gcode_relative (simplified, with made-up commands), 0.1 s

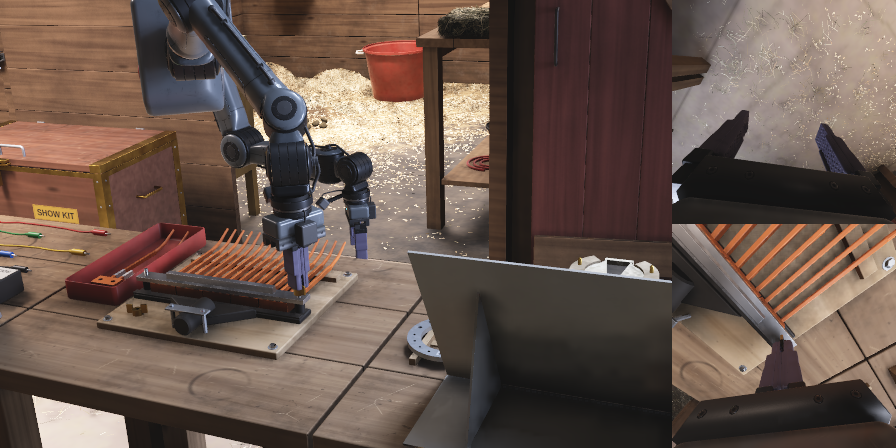R 199 -764 932, 0 0 -100, 85 52 0, 3. L 385 -72 699, 0 0 -100, 0 100 0, 94. Base. Camera 143 -2182 1561, 8 93 -35, 99 -11 -6

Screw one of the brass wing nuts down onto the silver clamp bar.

T1 G91 G1 X0.0 Y0.0 Z0.0 A0.0 B0.0 C0.0 S40.0
